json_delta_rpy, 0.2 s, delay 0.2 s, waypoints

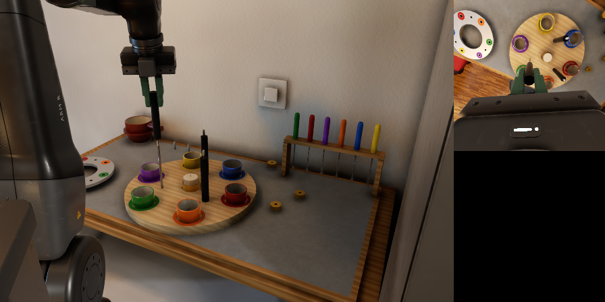R 482 -170 268, 17 -3 -99, -18 -98 0, 16. Base. Camera -337 -146 511, 88 -21 -42, -23 -97 -1

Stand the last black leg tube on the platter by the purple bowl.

{"arm": {"position": {"x": 0.0, "y": 0.0, "z": -16.0}, "grip": 0.08}, "base": {"forward": 0.3, "left": 0.4, "turn_left": 0.0}}
